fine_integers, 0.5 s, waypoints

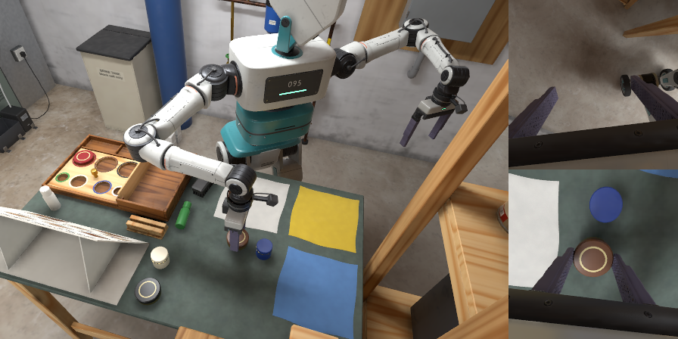R 452 -292 50, 0 0 -100, 81 -58 0, 67. L 341 452 152, 0 0 -100, 0 -100 0, 128. Base. Camera 930 -493 898, -62 30 -73, 37 93 7
45162,-29231,4988,-27919,-14394,-5,6652,34097,45228,15184,-31413,-28,-12,12800,0,0,0

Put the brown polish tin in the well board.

43140,-31329,13111,-27927,-14392,-4,6185,34089,45233,15182,-31414,-28,-12,12800,3,-7,0
